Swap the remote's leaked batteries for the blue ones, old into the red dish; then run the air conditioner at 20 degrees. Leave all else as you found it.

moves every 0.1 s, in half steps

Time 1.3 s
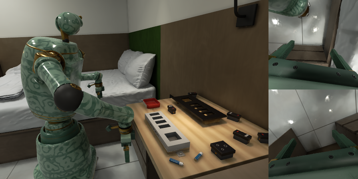C518 R484637410499600500493500600110e444540366 L417625570499600500493500600110e349570592

L500500500500500500486
R472486492500502500500 L522490505500514506500
R431468483500506500500 L557478517501534517489
R410446479500516500500 L582468528503550524500e662488591
R418432482502526501500 L589462534505554528500e669478573
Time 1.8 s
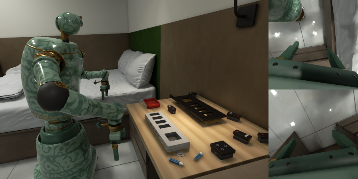C518 R473631407499600500498500600110e436536359 L427622572489599502515499599085e369569604

R441414489502538504500 L588460536508552528500e660474547
R464396496502552507500 L588460536510552525500e644474526
R479384503503560508500 L592462534512552523500e634466512
R485380508505564510500 L594462535513554522500e628452507
R491380511508566509500 L595460537516554519500e619446499
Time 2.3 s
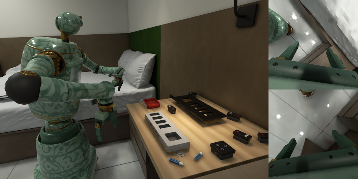C518 R463601407495600505549499587110e422526352 L454611583471592525564499577085e407561611

R494382513509566511500 L595460537517552517500e608446490
R499384517512564510500 L596458535520552517500e596450480
R503386521512564510500 L596458535522554514500e585456475
R506386524515564510500 L598460533522554511500e572466472
R511388528518564510500 L599462535523554510500e559476468
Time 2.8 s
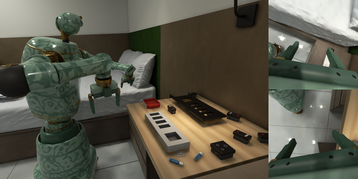C518 R464571412493598519589497546110e417520350 L479601593477581555592500538085e432548606

R515388529521564510500 L574470527519540506500e536488476
R519386530522564505500 L535484511510520501500
R525386532523562504500
R531382534523564501500
R537382534524564500500
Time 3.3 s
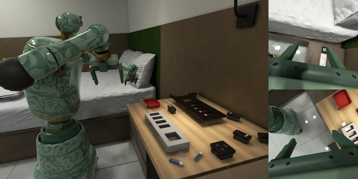C518 R470541420506593537599498489110e419516350 L487598596484576563597500525085e436547603

R540386534525562495500
R544388535525562492500
R550386534523562491500
R554384535523562488500e545460525
R559384535523564485500e549452532
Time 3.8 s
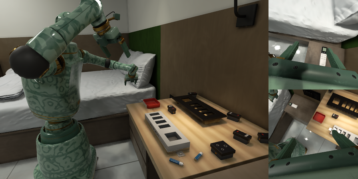C518 R483512428537583543577498437110e428509354 L487598596484576562597500525085e436547602

R561384534520564483500e553446537
R562390535518562482500e555440547
R546416526515546486500 L500498500
R521458513508522491500
hold
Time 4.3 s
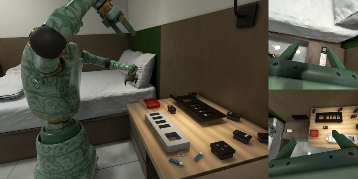C518 R494493434560573532548500412110e438497363 L487598596484576562597500525085e436547603

R500498500501502498500
hold
hold
hold
R498498499
hold
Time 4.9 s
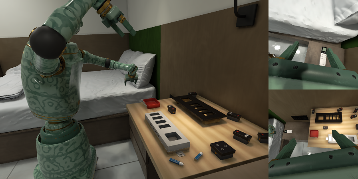C518 R494493434560573532547500412110e439497363 L487598595484576562597500525085e436547603

B503497500
B507493500
B512488500
B516484499
B518481499
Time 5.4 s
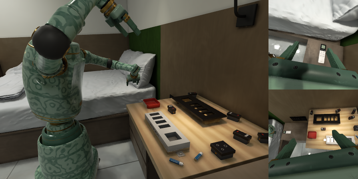C518 R500493429560573532547500412110e443497359 L493598590484577562597500525085e441547598

B520480500
B520479500
B519480500
B517483500
B514487500
